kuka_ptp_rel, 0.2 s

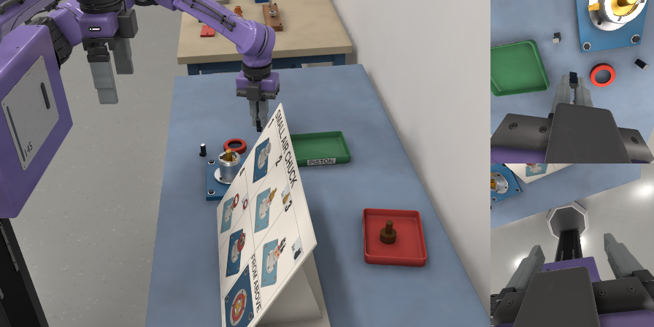R joints 153 37 72 107 101 122 -156, 342 -107 422, 0 0 -100, 0 -100 0, 94. L joints 114 51 55 93 -50 -87 -42, 544 292 110, 1 0 -100, -98 22 -1, 11. Torso joints 774. Base. Camera 632 -935 835, -9 82 -57, 100 7 -5

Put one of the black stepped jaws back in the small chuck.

R: PTP_REL {A1 -0.02, A2 -0.06, A3 0.00, A4 -0.04, A5 0.01, A6 -0.01, A7 0.01}
L: PTP_REL {A1 2.35, A2 -0.52, A3 0.90, A4 7.20, A5 0.62, A6 -1.06, A7 2.87}
L: GRIP(0.2)
